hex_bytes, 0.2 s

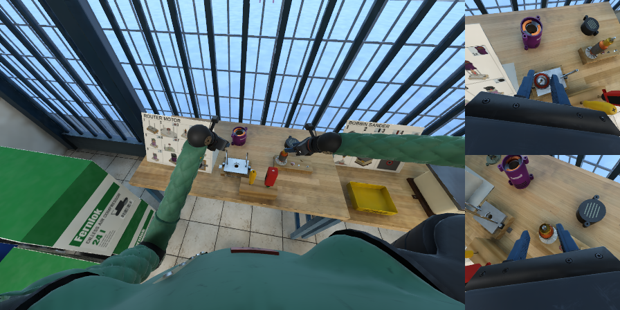R 302 616 522, -39 75 53, 81 0 59, 54. L -42 566 510, 38 76 53, 81 1 -59, 33. Base. Head -8 52. Camera 800, 0 79 61, 100 0 0

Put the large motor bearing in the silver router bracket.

7FC8057FF8008008008318B58CB9288467F8796FFF800800800800800
